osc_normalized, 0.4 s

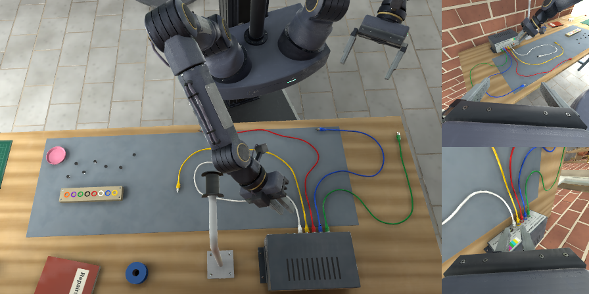R 629 -189 86, 55 46 -70, 28 69 67, 22. L 373 137 209, 57 -62 -54, -79 -60 -13, 110. Base. Camera 789 -388 939, -41 11 -91, 33 94 -3

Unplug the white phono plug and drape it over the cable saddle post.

[0.049, 0.006, -0.032, -0.057, -0.043, 0.048, 0.60, 0.000, 0.000, 0.000, 0.000, 0.000, 0.000, -1.00, 0.000, 0.000, 0.000]
